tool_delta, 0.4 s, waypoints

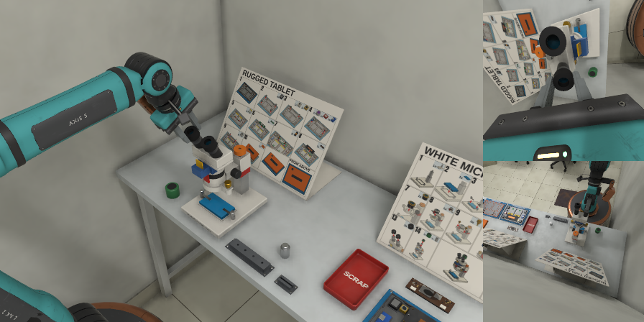R -152 632 925, 30 90 31, -63 43 -65, 36. Base. Camera 934, -2 62 78, 100 3 0

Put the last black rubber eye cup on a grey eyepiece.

R500500503500500500495 B500500500
